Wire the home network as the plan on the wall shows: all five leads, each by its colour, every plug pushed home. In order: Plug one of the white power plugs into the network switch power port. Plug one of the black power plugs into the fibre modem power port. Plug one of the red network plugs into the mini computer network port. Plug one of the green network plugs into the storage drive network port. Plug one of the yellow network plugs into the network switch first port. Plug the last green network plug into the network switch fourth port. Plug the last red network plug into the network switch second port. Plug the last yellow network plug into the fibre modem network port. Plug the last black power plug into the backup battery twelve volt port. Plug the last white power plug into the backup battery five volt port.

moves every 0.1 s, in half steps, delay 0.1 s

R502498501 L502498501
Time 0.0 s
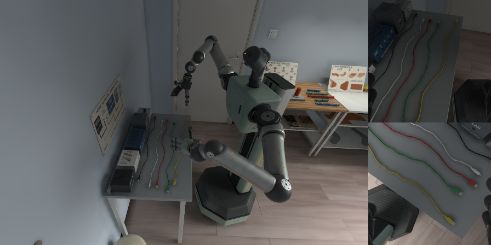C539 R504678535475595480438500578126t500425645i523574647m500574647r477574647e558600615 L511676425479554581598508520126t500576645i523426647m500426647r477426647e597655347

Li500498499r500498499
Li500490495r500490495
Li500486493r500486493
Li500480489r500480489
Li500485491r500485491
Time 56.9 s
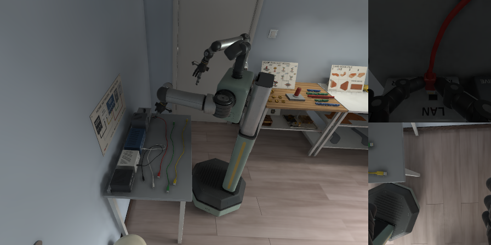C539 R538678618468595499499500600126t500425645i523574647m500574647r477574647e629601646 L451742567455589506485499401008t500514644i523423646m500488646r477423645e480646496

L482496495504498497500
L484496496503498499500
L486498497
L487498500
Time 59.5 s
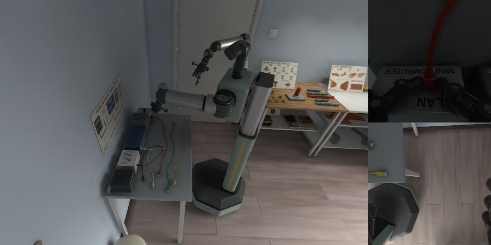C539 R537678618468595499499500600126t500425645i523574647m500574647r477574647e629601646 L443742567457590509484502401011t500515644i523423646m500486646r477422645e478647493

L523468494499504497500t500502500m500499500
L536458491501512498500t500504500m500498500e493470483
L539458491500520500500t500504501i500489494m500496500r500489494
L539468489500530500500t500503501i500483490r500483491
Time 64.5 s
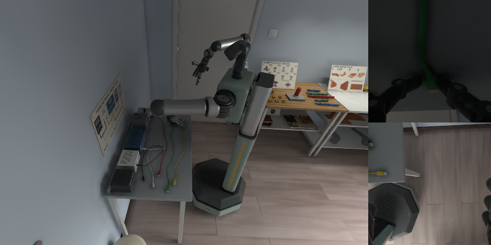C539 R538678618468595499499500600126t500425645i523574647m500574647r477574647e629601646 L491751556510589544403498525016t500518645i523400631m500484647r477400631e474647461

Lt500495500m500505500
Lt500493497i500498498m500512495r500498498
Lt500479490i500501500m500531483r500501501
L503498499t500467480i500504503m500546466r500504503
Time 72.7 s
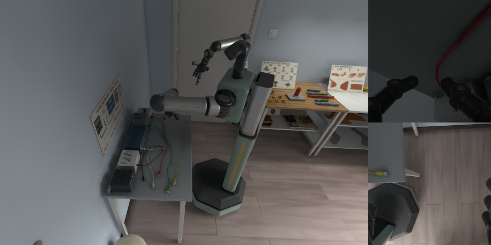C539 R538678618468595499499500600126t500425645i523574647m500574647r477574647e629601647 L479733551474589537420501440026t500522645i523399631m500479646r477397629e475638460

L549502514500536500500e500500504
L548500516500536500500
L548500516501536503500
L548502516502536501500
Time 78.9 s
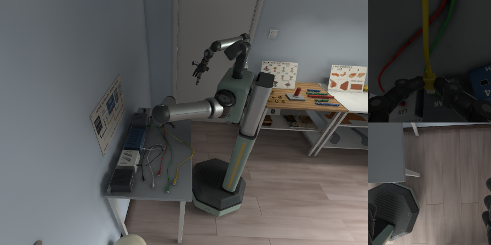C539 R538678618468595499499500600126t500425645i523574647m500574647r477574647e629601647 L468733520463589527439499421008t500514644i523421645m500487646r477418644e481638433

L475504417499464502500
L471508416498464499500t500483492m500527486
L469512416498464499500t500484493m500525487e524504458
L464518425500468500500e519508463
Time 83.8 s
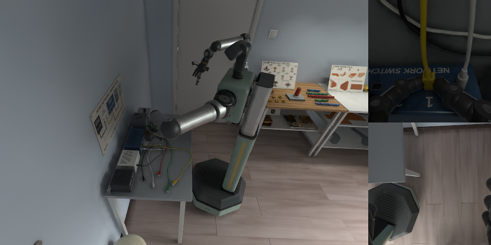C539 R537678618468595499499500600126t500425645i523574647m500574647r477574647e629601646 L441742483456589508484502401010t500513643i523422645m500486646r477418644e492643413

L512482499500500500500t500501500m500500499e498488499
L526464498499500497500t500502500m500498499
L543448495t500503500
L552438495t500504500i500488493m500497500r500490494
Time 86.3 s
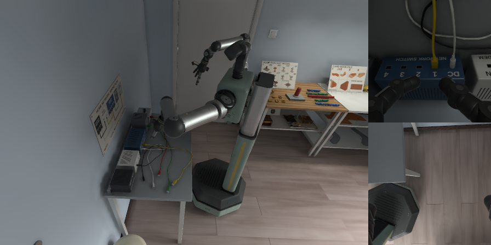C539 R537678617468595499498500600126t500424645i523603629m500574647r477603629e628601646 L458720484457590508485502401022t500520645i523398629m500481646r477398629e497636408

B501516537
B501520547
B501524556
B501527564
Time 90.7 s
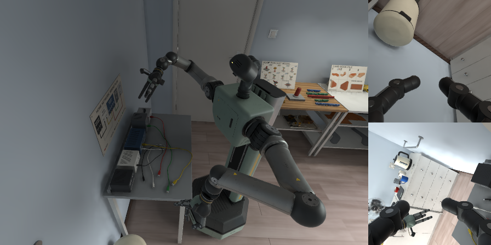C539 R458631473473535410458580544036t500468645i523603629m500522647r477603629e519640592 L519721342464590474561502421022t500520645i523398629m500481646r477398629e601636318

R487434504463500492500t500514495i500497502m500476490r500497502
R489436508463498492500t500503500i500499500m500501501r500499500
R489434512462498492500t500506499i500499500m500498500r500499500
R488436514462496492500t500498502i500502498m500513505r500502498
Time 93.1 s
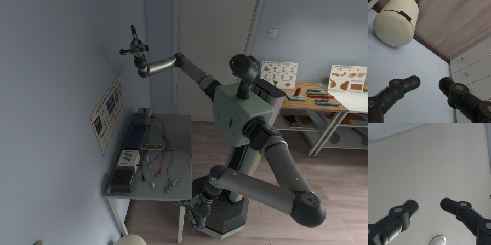C539 R444558491504414450527549417026t500477645i523603629m500521647r477603629e498621572 L519721342465590474561502421022t500520645i523398629m500481646r477398629e601636318

hold
hold
R505498503
hold
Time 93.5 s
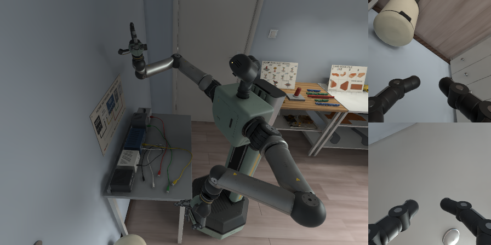C539 R444556491505410457532543416026t500477645i523603629m500521647r477603629e495621569 L519721342464590474561502421022t500520645i523398629m500481646r477398629e601636318

hold
R504498500
hold
R506496501
hold
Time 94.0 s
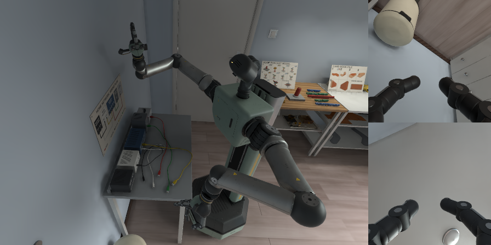C539 R444556491505410457532543416026t500477645i523603629m500521647r477603629e495621569 L519721342464590474561502421022t500520645i523398629m500481646r477398629e601636318

hold
hold
R502494496489488499500
R505490491479476496500e458514458
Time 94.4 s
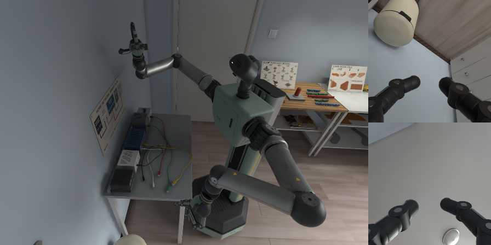C539 R444556491506410458533542415026t500477645i523603629m500521647r477603629e495621569 L519720342464590474561502421022t500520645i523398629m500481646r477398629e601636318

R506494485479470496500e456534459
R506504485485470494500e463540467
R511518483501472494500e485528490
R516530481518476491500
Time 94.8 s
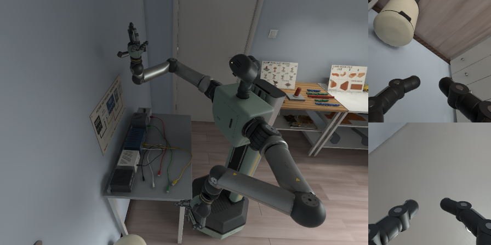C539 R445556488509405470553530421026t500477645i523603629m500521647r477603629e488626562 L519721341465590474561502421022t500520645i523398629m500481646r477398629e601636318

R521546477525478490500
R520560470528478490500
R519572463531478489500
R520578461532478490500
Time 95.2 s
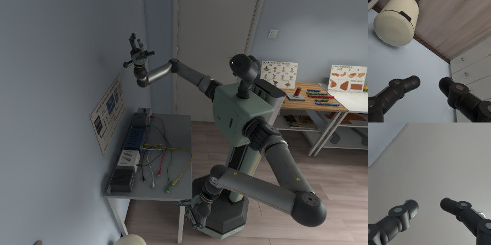C539 R449567482509411454567539437026t500477645i523603629m500521647r477603629e491629567 L519720342464590474561502421022t500520645i523398629m500481646r477398629e601636318

R520582461531480491500e513498514
R522584462531480491500e511496510
R525586461532482490500e510502512
R523586460533482488500e510504512
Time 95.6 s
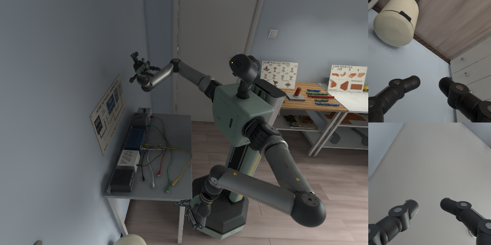C539 R453586473512423437579546459026t500477645i523603629m500521647r477603629e494630571 L519721342464590474561502421022t500520645i523398629m500481646r477398629e601636318

R524586458533484488500e504492505
R523586460532484490500e503486499
R524588458534486491500e500482496
R522588457534486491500e501480494
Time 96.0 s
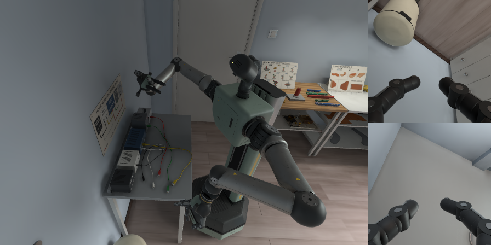C539 R458606464514440422586546480026t500477645i523603629m500521647r477603629e496629573 L519721342465590474561502421022t500520645i523398629m500481646r477398629e601636318

R522586457535488489500e497480492
R522588457537488490500
R524588458536490491500
R522588457537492490500
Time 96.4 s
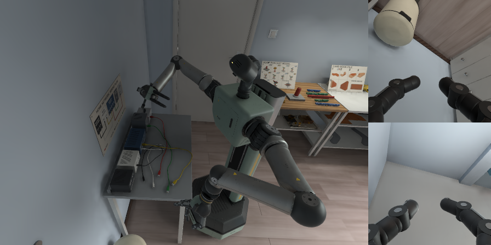C539 R463625454519461410590543500026t500477645i523603629m500521647r477603629e496625572 L519721342464590474561502421022t500520645i523398629m500481646r477398629e601636318

R522590457537492490500
R525588456538492492500
R525590456538494492500
R523590456538496492500
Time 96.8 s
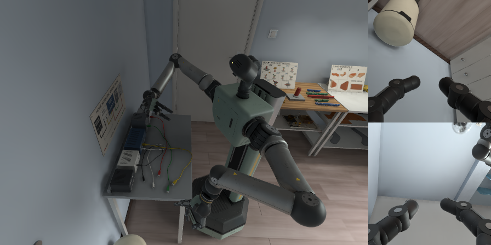C539 R468645444522485404593534516026t500477645i523603629m500521647r477603629e494620568 L519721342465590474561502421022t500520645i523398629m500481646r477398629e601636318

R523590456538498492500
R524588454539498493500
R524590454539500493500
R524592454539500495500
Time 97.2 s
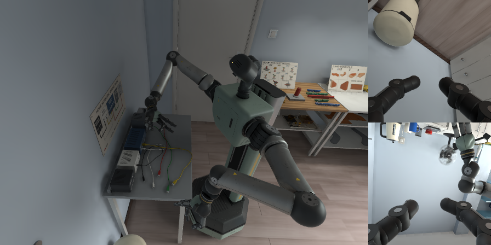C539 R473666434524511404593524526026t500477645i523603629m500521647r477603629e490613558 L519721342465590474561502421022t500520645i523398629m500481646r477398629e601636318

R524590454538502497500e473486439
R524592454539502498500e473496443
R524590454539504498500e470510444
R524590454538506500500e468520443
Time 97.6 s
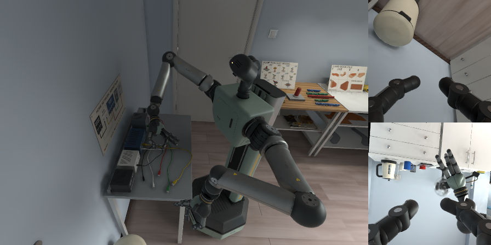C539 R478687424524537410594513531026t500477645i523603629m500521647r477603629e485610545 L519721342464590474561502421022t500520645i523398629m500481646r477398629e601636318

R524590454538506500500e469522434
R524590454538506501500e468526423
R526586455535506502500e468542432
R518552473521504502500e479538462
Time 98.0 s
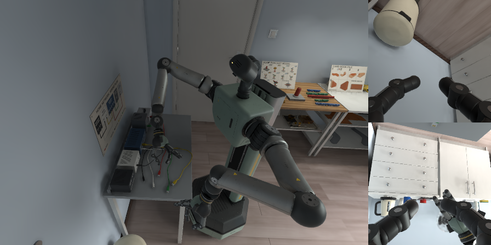C539 R483708414520561423595506530026t500477645i523603629m500521647r477603629e478615531 L519721341464590474561502421022t500520645i523398629m500481646r477398629e601636318

R505518494e491518486
R500498504502502501500e499502497
hold
hold
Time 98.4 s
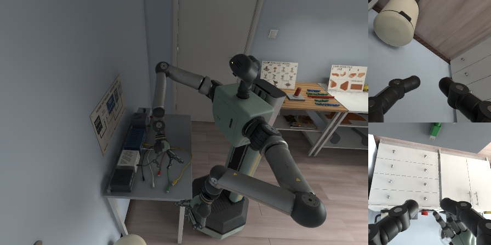C539 R484713412519566427596504528026t500477645i523603629m500521647r477603629e476619526 L519721342464590474561502421022t500520645i523398629m500481646r477398629e601636318

hold
R502500501
R501500503
hold
hold
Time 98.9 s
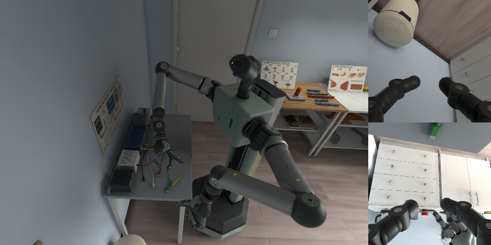C539 R484713412519566427596504528026t500477645i523603629m500521647r477603629e476619526 L519721341464590475561502421022t500520645i523398629m500481646r477398629e601636318

hold
R500500504
R494498512
R484496526504504502500
R471494543504506505500e511480526
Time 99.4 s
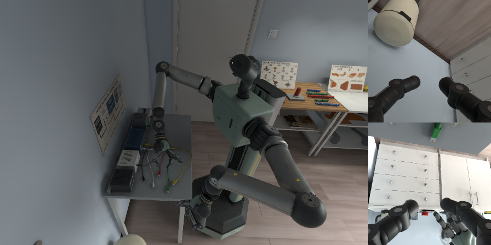C539 R483713414518566428596504528026t500477645i523603629m500521647r477603629e476619527 L519721341464590475561502421022t500520645i523398629m500481646r477398629e601636318

R460492560505508507500e517476538
R454490576506512505500e524474550
R452486590506514505500e531472558
R452484597506516505500e537472568
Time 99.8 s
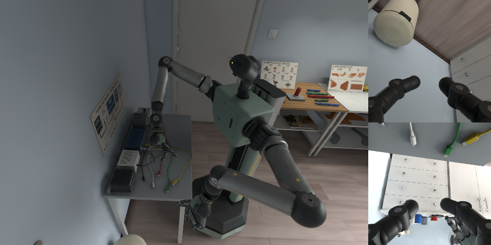C539 R474711427510570429598507521026t500477645i523603629m500521647r477603629e479614536 L519721342464590475561502421022t500520645i523398629m500481646r477398629e601636318

R456480608506518505500e544476577
R466480611504518502500e551482580
R476482607501518498500e556490583
R488484602499518497500e560504585
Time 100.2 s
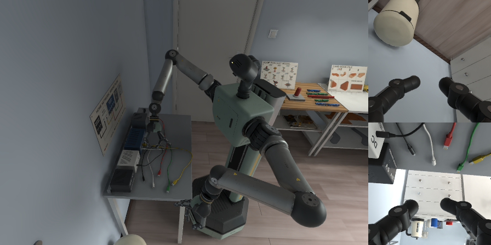C539 R464707449499572431599509508026t500477645i523603629m500521647r477603629e489609553 L519721342464590475561502421022t500520645i523398629m500481646r477398629e601636318

R504486588496516495500e560512580
R516488574492514494500e559520573
R527492557488512492500e557532568
R535496541487510491500
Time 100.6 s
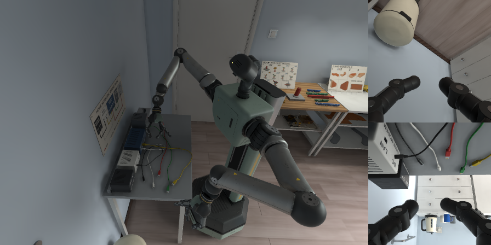C539 R465705467494569428600505497026t500477645i523603629m500521647r477603629e502612572 L519721342464590474561502421022t500520645i523398629m500481646r477398629e601636318

R543496522485506490500
R548496507483502489500
R549496496483500489500e530556533
R548494486482498491500e526558532
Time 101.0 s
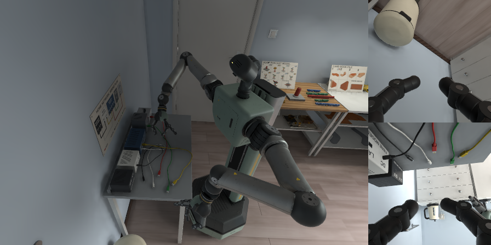C539 R474704471496560420600496493026t500477645i523603629m500521647r477603629e513622584 L519720342464590474561502421022t500520645i523398629m500481646r477398629e601636318

R543492482484496492500e517552520
R541492481486494493500e511546513
R536492483489494495500e510540512
R528492485491496495500e507534508
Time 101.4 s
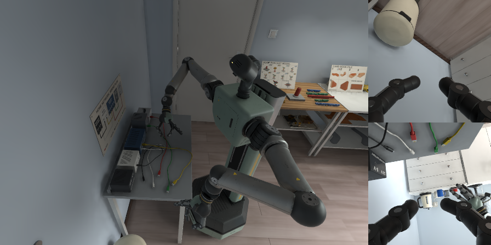C539 R483702466502551414599489497026t500477645i523603629m500521647r477603629e517633590 L519721342465590474561502421022t500520645i523398629m500481646r477398629e601636318

R519494489
R509498496498498499500
hold
hold
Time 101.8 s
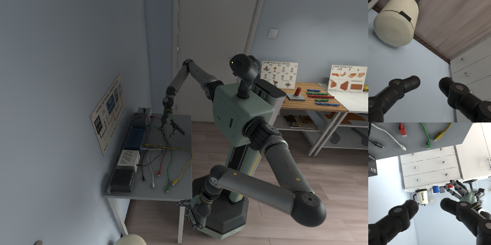C539 R486701464505548412599488499026t500477645i523603629m500521647r477603629e518637591 L519721342464590474561502421022t500520645i523398629m500481646r477398629e601636318

hold
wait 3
R503496504
hold
hold
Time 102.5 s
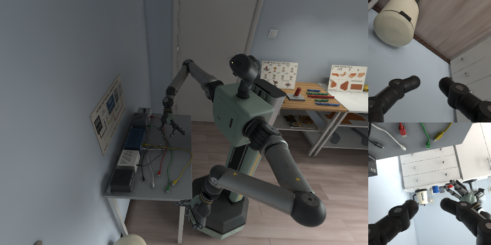C539 R486701465505548412599488499026t500477645i523603629m500521647r477603629e518637591 L519721342464590474561502421022t500520645i523398629m500481646r477398629e601636318

hold
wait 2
R500500500498502499500
R496500500498504499500e502518501
R490502502496506498500e506528505
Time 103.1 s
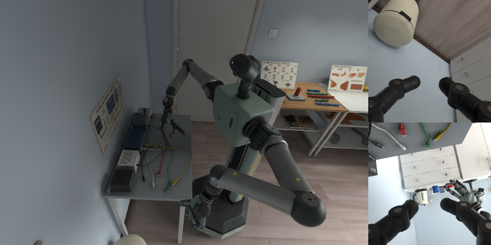C539 R486701465505547412599487498026t500477645i523603629m500521647r477603629e518637591 L519721342464590474561502421022t500520645i523398629m500481646r477398629e601636318

R487504500497508496500e504530506
R487506498496508495500e503536504
R487508495496508494500
R483506489494508495500
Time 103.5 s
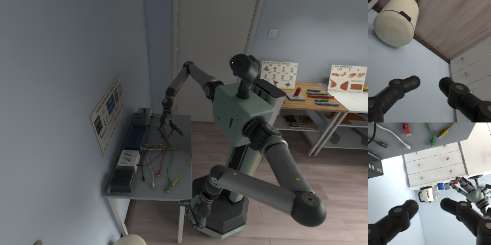C539 R483702464501545411599484494026t500477645i523603629m500521647r477603629e519643591 L519720342464590474561502421022t500520645i523398629m500481646r477398629e601636318

R485512486495508493500
R486512479496506491500
R487512473494506490500e485560486
R491514466494504490500e479556480
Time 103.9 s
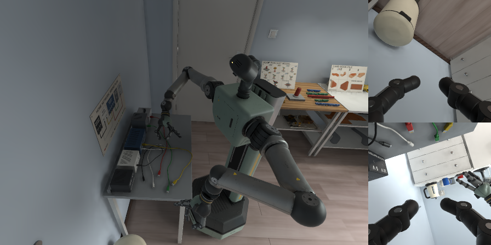C539 R479705461499542409597478489026t500477645i523603629m500521647r477603629e518654590 L519721342464590474561502421022t500520645i523398629m500481646r477398629e601636318

R493512456494502490500e472558472
R499514445497500489500e465558467
R504514439498496490500e458554458
R510512433498492490500e451548450
